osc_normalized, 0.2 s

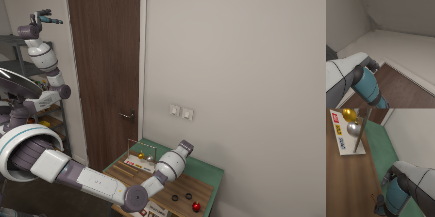R 771 -569 58, -5 -25 -97, 65 73 -22, 17, tips 24 32 133, 25 84 135, 9 55 93. L 591 453 986, 99 -5 12, 0 -92 -40, 119, tips 21 14 152, 30 -130 154, 6 -130 154. Base. Camera -165 -983 1016, 76 48 -43, 56 -82 7

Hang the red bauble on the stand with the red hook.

[-0.036, -0.133, -0.020, 0.177, 0.005, -0.092, 0.72, 0.000, 0.000, 0.000, 0.000, 0.000, 0.000, 0.000, 0.000, 0.000, 0.000, 0.000, 0.000, 0.000, 0.000, 0.000, -1.00, 0.000, 0.000, 0.000, 0.000, 0.000, 0.000, 0.000, 0.000, 0.000, 0.000, 0.000, 0.000]
